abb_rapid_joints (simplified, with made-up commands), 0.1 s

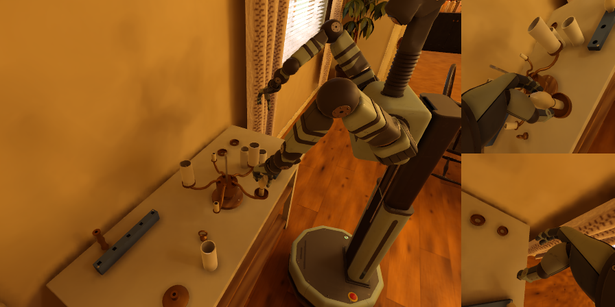R joints 142 17 35 108 64 -6 29, 523 -239 1095, 0 0 -100, 71 -71 0, 68, tips 13 -1 104, 20 79 105, 6 80 105, -8 34 55. L joints 138 25 3 127 -8 14 -53, 447 189 965, -1 1 -100, -83 55 2, 39, tips 13 -13 104, 20 -65 105, 5 -65 105, -8 -34 55. Torso joints 795. Base. Camera 363 905 1642, 23 -77 -60, -96 -27 -2
T_ROB_R: MoveAbsJ [142.1,16.7,34.8,108.1,63.7,-5.7,29.5], v10, fine, tool0;
T_ROB_R: g_MoveTo 68.4;
T_ROB_R: Set_thumb [12.7,-1.2,104.4];
T_ROB_R: Set_index [20.4,79.5,105.5];
T_ROB_R: Set_middle [5.6,80.2,105.4];
T_ROB_R: Set_ring [-8.2,34.2,55.2];
T_ROB_L: MoveAbsJ [138.1,24.9,3.2,126.8,-7.6,14.0,-53.0], v10, fine, tool0;
T_ROB_L: g_MoveTo 39.3;
T_ROB_L: Set_thumb [12.8,-13.3,104.5];
T_ROB_L: Set_index [19.6,-64.9,105.3];
T_ROB_L: Set_middle [5.0,-65.4,105.3];
T_ROB_L: Set_ring [-8.2,-33.9,55.1];
Set_torso [795.0];
Set_base [0.0,0.0,0.0];

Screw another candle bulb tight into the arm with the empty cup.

T_ROB_R: MoveAbsJ [142.1,16.7,34.8,108.1,63.6,-5.7,29.4], v10, fine, tool0;
T_ROB_R: g_MoveTo 68.7;
T_ROB_R: Set_thumb [12.4,-1.8,104.4];
T_ROB_R: Set_index [20.4,79.6,105.4];
T_ROB_R: Set_middle [5.5,80.8,105.4];
T_ROB_R: Set_ring [-8.2,34.2,55.3];
T_ROB_L: MoveAbsJ [137.9,17.7,9.3,131.1,7.1,27.6,-22.0], v300, fine, tool0;
T_ROB_L: g_MoveTo 39.0;
T_ROB_L: Set_thumb [13.0,-13.4,104.5];
T_ROB_L: Set_index [19.6,-65.1,105.3];
T_ROB_L: Set_middle [4.9,-65.5,105.3];
T_ROB_L: Set_ring [-8.2,-33.9,55.2];
Set_base [-0.1,-0.1,0.0];
